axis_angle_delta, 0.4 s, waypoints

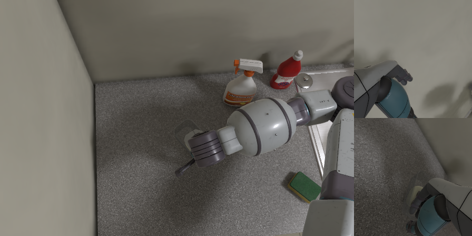R 329 -498 56, -40 13 -91, 52 -79 -34, 16, tips 21 39 153, 30 76 154, 6 76 154. L 365 213 770, 0 0 -100, -100 0 0, 119, tips 21 14 152, 30 -130 154, 6 -130 154. Camera 394 -171 1151, 4 -38 -92, -98 -19 3

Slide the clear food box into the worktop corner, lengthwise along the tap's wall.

right position: 0.0 0.0 -0.2; rotation: 0.79 0.60 0.10 0.3; gripper: 1.3; thumb: 0.0 0.5 0.0; index: 0.0 0.2 0.1; middle: 0.0 0.1 0.0
left position: 0.1 -0.1 0.0
